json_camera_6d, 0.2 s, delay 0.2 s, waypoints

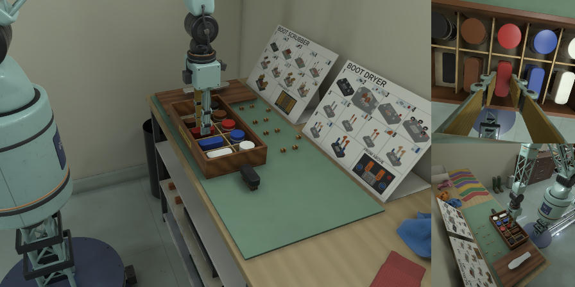R -44 -64 1240, 0 83 56, 38 52 -76, 33. Base. Camera 1525, 0 -83 -56
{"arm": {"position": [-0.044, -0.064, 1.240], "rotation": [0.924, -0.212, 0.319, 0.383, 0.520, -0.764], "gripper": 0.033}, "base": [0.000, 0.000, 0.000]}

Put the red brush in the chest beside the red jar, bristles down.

{"arm": {"position": [-0.044, -0.061, 1.241], "rotation": [0.921, -0.217, 0.323, 0.389, 0.524, -0.758], "gripper": 0.000}, "base": [0.000, 0.000, 0.000]}
